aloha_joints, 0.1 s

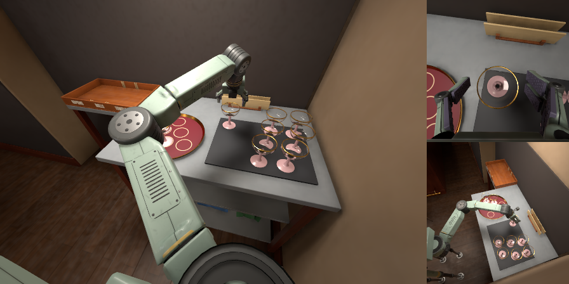R joints -59 101 78 87 100 80 -44, 877 166 147, 50 13 -86, 25 -97 0, 102. Torso joints 575. Camera 233 27 509, 68 24 -69, 33 -94 0
[-1.028, 1.771, 1.355, 1.519, 1.753, 1.405, -0.773, 0.85, 0.575]

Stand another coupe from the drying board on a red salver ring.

[-1.037, 1.744, 1.380, 1.547, 1.781, 1.380, -0.793, 0.85, 0.575]
